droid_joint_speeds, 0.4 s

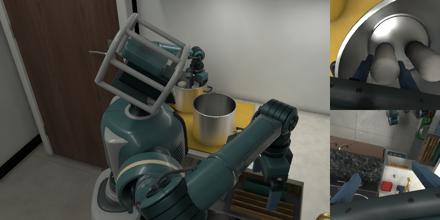R joints -9 132 39 114 -42 92 -137, 327 -257 353, 0 0 -100, 0 100 0, 110. L joints 50 109 -67 97 -79 74 -149, 269 603 98, 0 0 -100, -66 75 0, 51. Torso joints 329. Base. Camera 91 -769 951, 1 82 -57, 100 -4 -4

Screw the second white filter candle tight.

[0.00, 0.00, 0.00, 0.00, 0.00, 0.00, 0.00, 0.00, 0.00, 0.00, 0.00, 0.00, 0.00, 0.00, -0.06, 0.45, 0.000, 0.000, 0.000, 0.000]
